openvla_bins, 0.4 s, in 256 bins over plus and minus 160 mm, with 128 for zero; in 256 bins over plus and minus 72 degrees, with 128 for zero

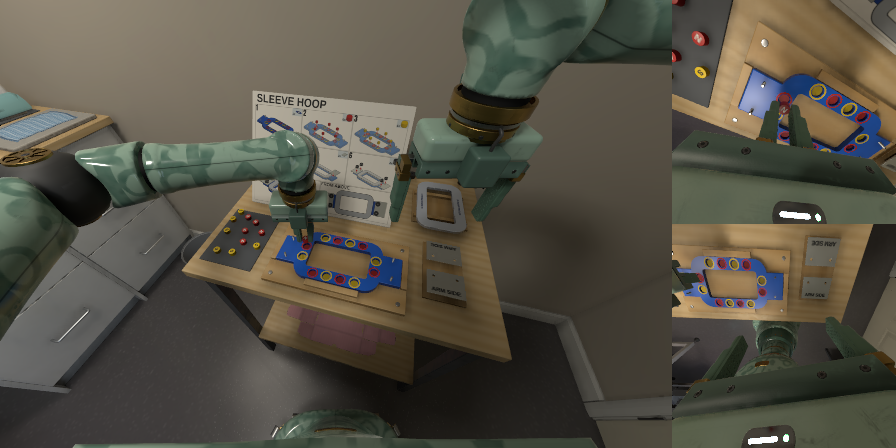R 144 -18 315, 0 66 75, 100 -1 1, 110. L -72 28 523, 0 66 75, 100 0 1, 15. Base. Head -1 48. Camera 474, 0 -66 -75

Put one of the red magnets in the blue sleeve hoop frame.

128 128 128 128 128 128 255 129 130 131 128 128 128 23 128 128 128 128 128
